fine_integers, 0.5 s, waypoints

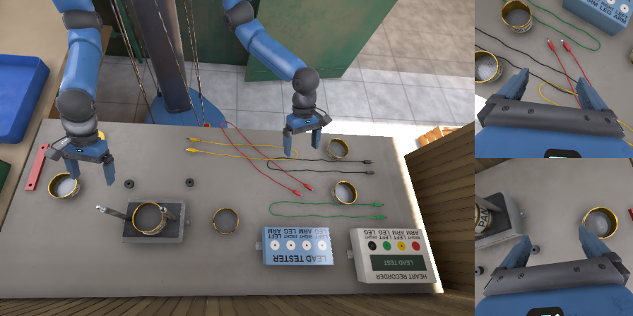R 537 -295 100, 51 -24 -83, -44 -90 -1, 94. L 611 355 104, 59 1 -81, 2 -100 0, 94. Camera 835 -9 780, -33 20 -92, 29 95 10
53694,-29493,9959,28119,-6522,8695,9365,61136,35549,10440,-29875,-301,-9658,9400

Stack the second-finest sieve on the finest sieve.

48308,-39618,7265,27683,-7899,7987,9400,61140,35534,10434,-29869,-302,-9650,9400
